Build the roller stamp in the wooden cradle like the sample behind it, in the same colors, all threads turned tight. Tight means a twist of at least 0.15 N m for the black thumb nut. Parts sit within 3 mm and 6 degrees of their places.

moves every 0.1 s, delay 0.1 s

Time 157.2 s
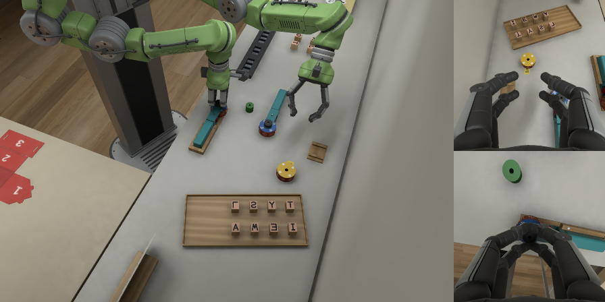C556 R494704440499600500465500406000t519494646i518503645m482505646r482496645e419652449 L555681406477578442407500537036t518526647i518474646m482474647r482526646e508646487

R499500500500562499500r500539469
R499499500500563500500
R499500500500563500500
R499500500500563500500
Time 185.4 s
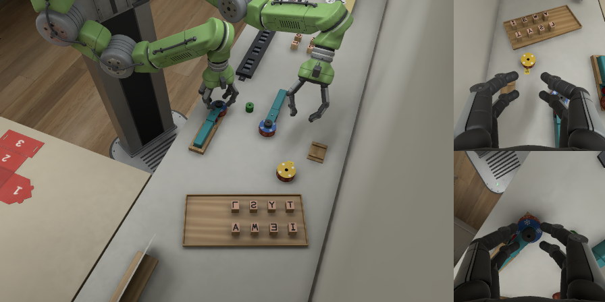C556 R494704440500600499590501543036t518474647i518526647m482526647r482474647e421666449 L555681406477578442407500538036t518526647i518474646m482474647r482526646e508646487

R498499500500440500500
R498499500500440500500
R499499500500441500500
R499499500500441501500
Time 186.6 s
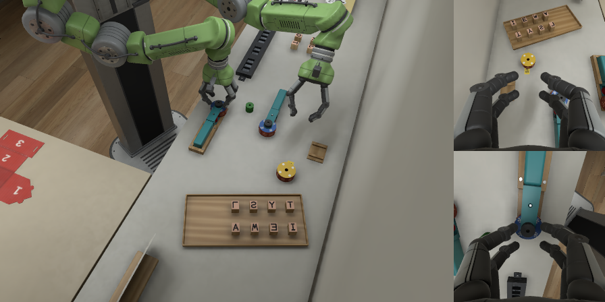C556 R494704443500600500401500516036t518474647i518526647m482526647r482474647e418656449 L555681406477578442407500538036t518526647i518474646m482474647r482526646e508646487

hold
hold
R499499500500500500500
hold
R499499500
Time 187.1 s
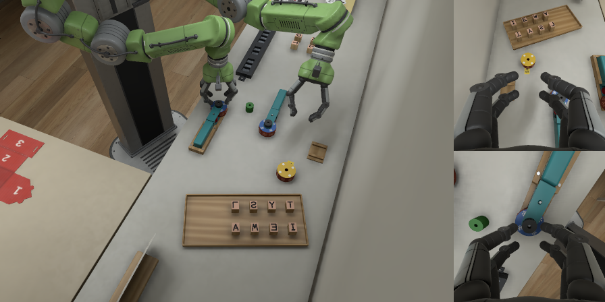C556 R494704444500600500400500494036t518474647i518526647m482526647r482474647e418655450 L555681406477578442407500537036t518526647i518474646m482474647r482526646e508646487

Ri500499500r500501500
R498501500t500505499i500493498m500493498r500507498
R498503500t500502500i500498500m500498500r500502500
Rt500505500i500496500m500496500r500504500
R499501500t500504501i500497501m500497501r500503501
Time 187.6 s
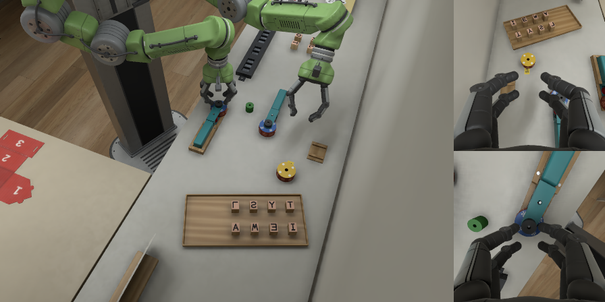C556 R494705444499600500400499494030t518477646i518523646m482523646r482477646e418655450 L555681406477578442407500537036t518526647i518474646m482474647r482526646e508646487

Rt500504500i500496500r500504500
Rt500505500i500495500m500496500r500505500
Rt500501500i500495500m500495500r500505500
Ri500501500m500495500r500505500
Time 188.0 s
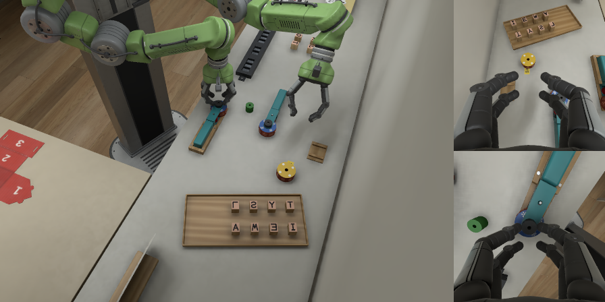C556 R494705444500600500400500494023t518481647i518520647m482519646r482482646e418655450 L555681406477578442407500537036t518526647i518474646m482474647r482526646e508646487

Ri500500499m500495500r500505500
Rm500495500r500505500
Rm500495500r500505500
Rm500495500r500505500
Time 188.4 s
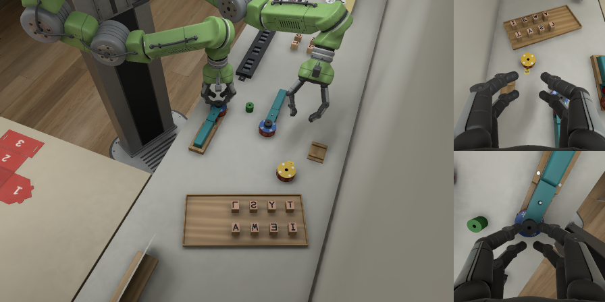C556 R494705444500600500400500494024t518481647i518520646m482512647r482488647e418655450 L555681406477578442407500537036t518526647i518474646m482474647r482526646e508646487

Ri500500501m500495500r500505500
Rm500495500r500505500
Rm500495500r500505500
Rt500509497i500489496m500490495r500510495
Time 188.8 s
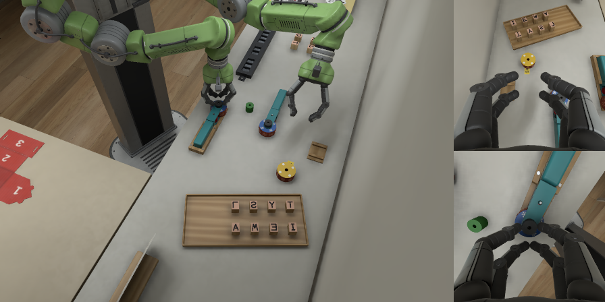C556 R494705444500600500400500494024t518481647i518521647m482507647r482493647e418655450 L555681406477578442407500537036t518526647i518474646m482474647r482526646e508646487

Rt500521491i500472487m500475484r500525484
Rt500530484i500459475m500463471r500537471
Rt500531483i500457473m500462470r500539469
R499499500500503499500m500462471
R501499500500517499500t500530483r500538470
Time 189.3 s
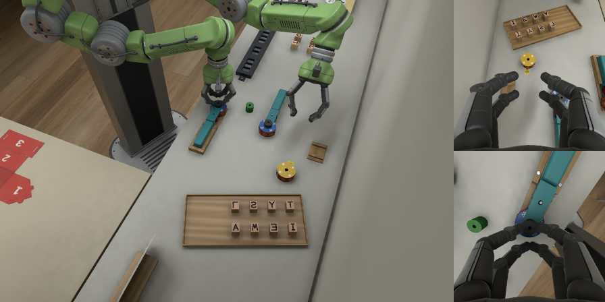C556 R494705444500600500400500494018t518484646i518518646m482505645r482496645e418656450 L555681406477578442407500537036t518526647i518474646m482474647r482526646e508646487

R504499500500532500500
R505499499500540500500
R505499498500542500500
R504499497500543500500
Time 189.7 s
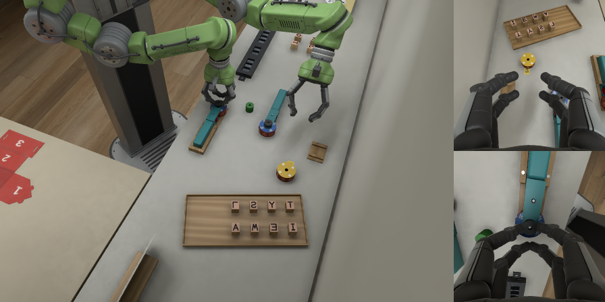C556 R496706444500600500405500530018t517484646i518518646m482505645r482496645e420657450 L555681406477578442407500537036t518526647i518474646m482474647r482526646e508646487

R504498497500541500500
R501499498500527500500
hold
hold
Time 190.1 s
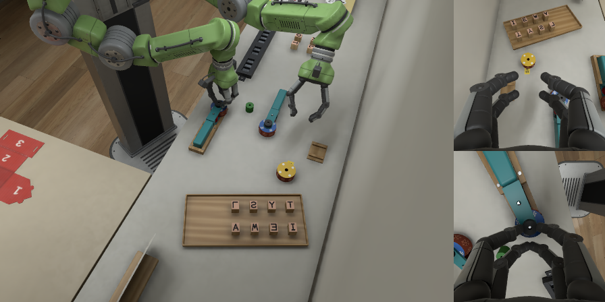C556 R498705443500600500432500573018t516484646i518518646m482505645r482496645e422659449 L555681406477578442407500537036t518526647i518474646m482474647r482526646e508646488

R499499501
Rt502523488i499466482m500470479r500531479
Rt501508497i500487496m500489495r500512495
Rt500499500i500500501m500500501r500499500
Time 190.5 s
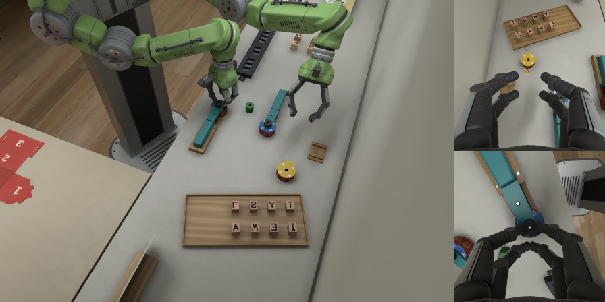C556 R498705443500600500433500574019t516484646i518519646m482505645r482496645e422659449 L555681406477578442407500537036t518526647i518474646m482474647r482526646e508646488

Rt500499500i500501500m500501500
Rt500499499i500502499m500501499r500499499
Rt500499499i500502499m500502499r500499499
Rt501495500i500505500m500507500r500494500
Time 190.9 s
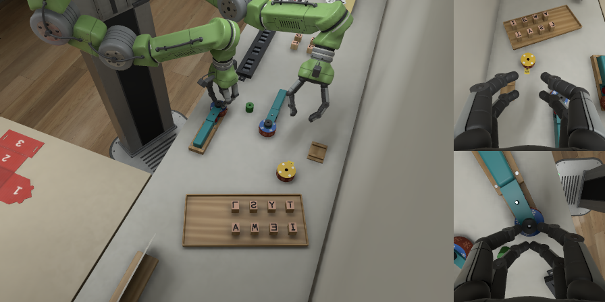C556 R498705443500600500433500574024t516481646i518521646m482508645r482493646e422659449 L555681406477578442407500537036t518526647i518474646m482474647r482526646e508646487

Rt502490501i500508501m500516501r500484501
Rt502493501i500506500m500515501r500484501
Rt501497501i500502500m500511501r500488501
Rt501502500i500499500
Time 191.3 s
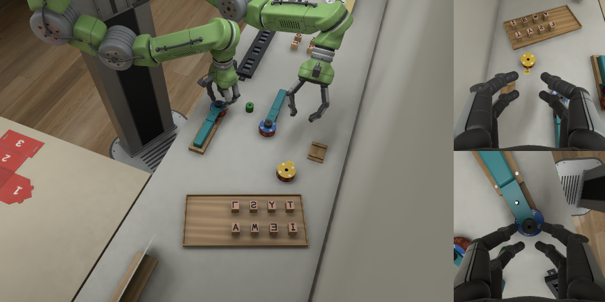C556 R498705443500600500433500575038t518473646i518527647m482520646r482481646e422659449 L555681406477578442407500537036t518526647i518474646m482474647r482526646e508646487

Ri500498500r500497500
hold
Rm500501500
hold
R498498500
R498491500
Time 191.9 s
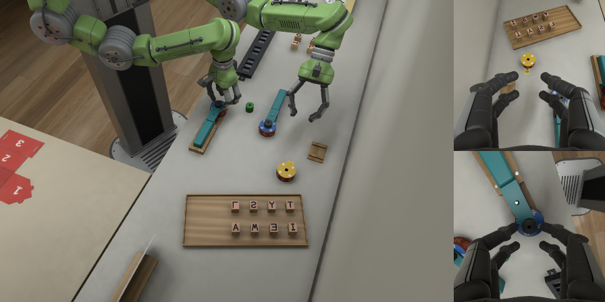C556 R497705443500600500433500575035t519475646i518526646m482525647r482475646e422659449 L555681406477578442407500537036t518526647i518474646m482474647r482526646e508646487

R498482500t500497500i500503500m500503500r500497500
R496470500500500498500t500491500i500508500m500509500r500491500
R492461501499500495500t500488500i500512500m500513500r500487500
R485455502499500491500m500510500r500490500
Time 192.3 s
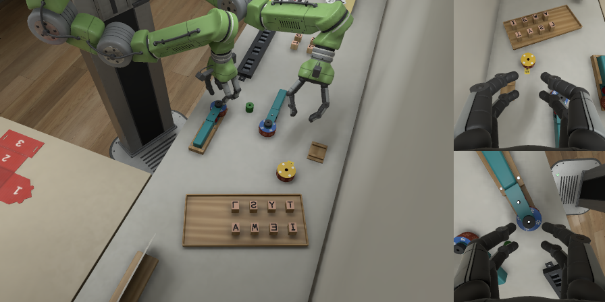C556 R496694443503600499433503575050t519467646i518533647m482533647r482467647e421655449 L555681406477578442407500538036t518526647i518474646m482474647r482526646e508646487

R479455503499500488500t500495500
R475459502499500486500
R475464502499500486500
R479474502499500488500
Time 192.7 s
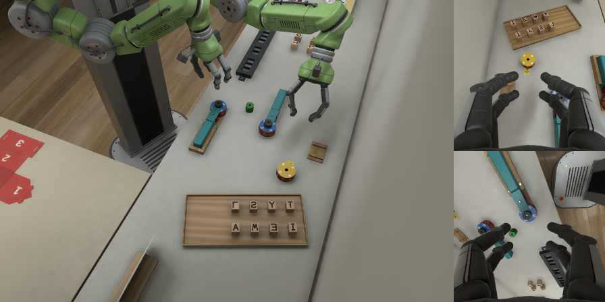C556 R488677444522597498435516574060t519462646i518538646m482538647r482462647e407654451 L554680406477578442407500538036t518526647i518474646m482474647r482526646e508646487

R485483501499500492500
R492493501
R497497501500500499500
hold
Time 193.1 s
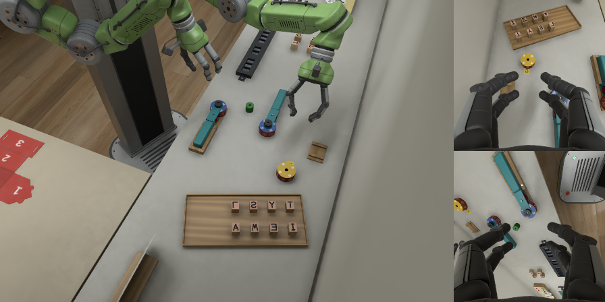C556 R484673444530595497437522574060t519462646i518538646m482538647r482462647e401655451 L555681406477578442407500538036t518526647i518474646m482474647r482526646e508646487

hold
R499500500
hold
hold
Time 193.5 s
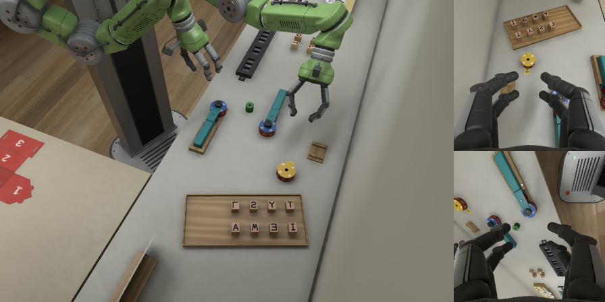C556 R484673444530595497437522574060t519462646i518538646m482538647r482462647e401655451 L555681406477578442407500537036t518526647i518474646m482474647r482526646e508646487

hold
hold
hold
hold
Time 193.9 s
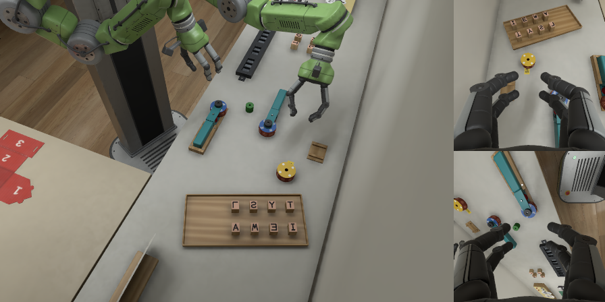C556 R485673444530595497437522574060t519462646i518538646m482538647r482462647e401655451 L555681406477578442407500537036t518526647i518474646m482474647r482526646e508646487

done
